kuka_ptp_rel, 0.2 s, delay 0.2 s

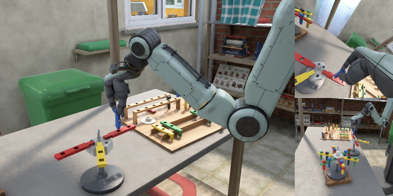R joints -48 10 121 -20 -96 24, 460 345 245, 3 1 -100, 96 26 3, 1, tips 19 41 148, 22 69 150, 8 54 76, -14 51 67. Torso joints 777. Base. Camera -337 587 582, 86 -38 -34, -41 -91 -2

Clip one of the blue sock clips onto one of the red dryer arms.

PTP_REL {A1 0.02, A2 -0.32, A3 -0.86, A4 -0.04, A5 0.66, A6 0.72}
GRIP(0.0)
